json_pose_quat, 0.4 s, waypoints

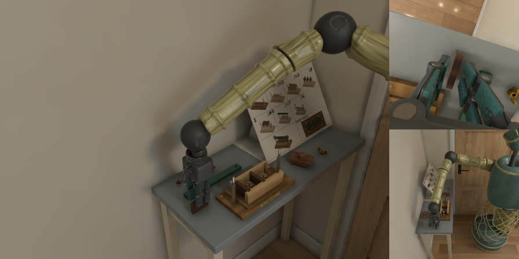R 794 158 58, 0 1 -100, 96 -26 0, 27. Camera 301 778 805, 53 -66 -53, -80 -59 -6
{"arm": {"position": [0.794, 0.158, 0.058], "rotation": [0.001, -0.795, -0.606, -0.003], "gripper": 0.027}}

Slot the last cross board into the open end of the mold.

{"arm": {"position": [0.795, 0.157, 0.046], "rotation": [0.001, -0.795, -0.607, -0.004], "gripper": 0.002}}
